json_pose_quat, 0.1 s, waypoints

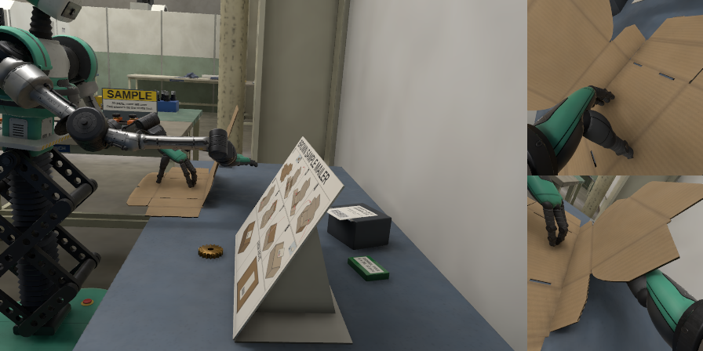R 644 -152 862, 11 28 -95, 31 90 30, 29, tips 56 104 74, 26 141 100, 4 153 102, -18 145 97, -40 122 86. L 445 5 817, 0 0 -100, -96 27 0, 96, tips 15 12 123, 21 -106 124, 4 -107 125, -13 -107 122, -28 -104 102. Base. Camera 659 -1420 1232, 6 96 -26, 100 -5 6
{"right": {"position": [0.644, -0.152, 0.862], "rotation": [0.029, 0.166, 0.975, 0.148], "gripper": 0.029, "thumb": [0.056, 0.104, 0.074], "index": [0.026, 0.141, 0.100], "middle": [0.004, 0.153, 0.102], "ring": [-0.018, 0.145, 0.097], "little": [-0.040, 0.122, 0.086]}, "left": {"position": [0.445, 0.005, 0.817], "rotation": [0.003, -0.603, 0.798, 0.000], "gripper": 0.096, "thumb": [0.015, 0.012, 0.123], "index": [0.021, -0.106, 0.124], "middle": [0.004, -0.107, 0.125], "ring": [-0.013, -0.107, 0.122], "little": [-0.028, -0.104, 0.102]}, "base": [0.000, 0.000, 0.000]}

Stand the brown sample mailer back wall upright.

{"right": {"position": [0.652, -0.152, 0.827], "rotation": [0.038, 0.213, 0.964, 0.153], "gripper": 0.028, "thumb": [0.057, 0.103, 0.074], "index": [0.027, 0.144, 0.095], "middle": [0.004, 0.153, 0.103], "ring": [-0.018, 0.144, 0.097]}, "left": {"position": [0.445, 0.005, 0.811], "rotation": [-0.003, -0.603, 0.798, 0.006], "thumb": [0.016, 0.013, 0.122], "middle": [0.006, -0.109, 0.125], "ring": [-0.013, -0.106, 0.122]}}
